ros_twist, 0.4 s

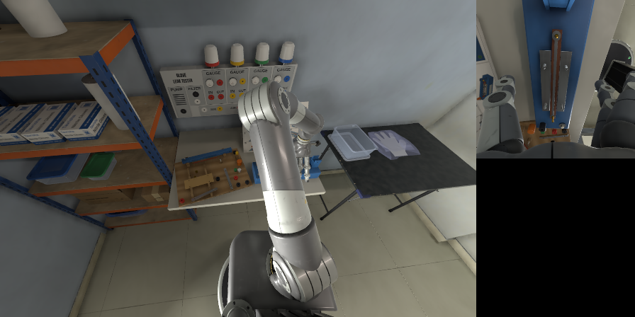R 564 -140 952, 0 0 -100, -99 -12 0, 152, tips 0 -92 176, 30 125 157, 0 90 178, -30 125 157. Base. Camera 15 158 1683, 61 1 -79, 2 -100 0

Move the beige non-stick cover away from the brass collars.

twist: {linear: {x: -0.008, y: 0.051, z: 0.024}, angular: {x: -0.02, y: 0.00, z: 0.32}}
gripper: {position: 0.132}
thumb: {thumb_x: 0.000, thumb_y: 0.035, thumb_z: -0.001}
index: {index_x: 0.000, index_y: 0.000, index_z: 0.000}
middle: {middle_x: 0.000, middle_y: -0.039, middle_z: -0.001}
ring: {ring_x: 0.000, ring_y: 0.000, ring_z: 0.000}
cmd_vel: {linear: {x: 0.000, y: 0.000}, angular: {z: 0.000}}
